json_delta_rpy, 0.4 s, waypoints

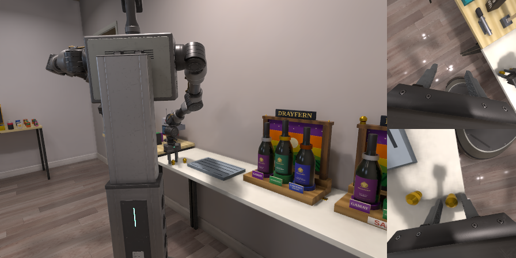R 502 -97 23, 0 0 -100, -63 78 0, 44. L 514 296 309, 34 -3 -94, -9 -100 0, 66. Base. Camera -1029 -250 542, 98 0 -19, 0 -100 -4

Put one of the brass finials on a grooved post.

{"right": {"position": {"x": 0.0, "y": 0.2, "z": -0.3}, "rotation": {"roll": 0.0, "pitch": -0.1, "yaw": 0.0}, "grip": 0.36}, "left": {"position": {"x": -0.1, "y": 0.1, "z": -0.1}}, "base": {"forward": -0.1, "left": 0.0, "turn_left": 0.0}}
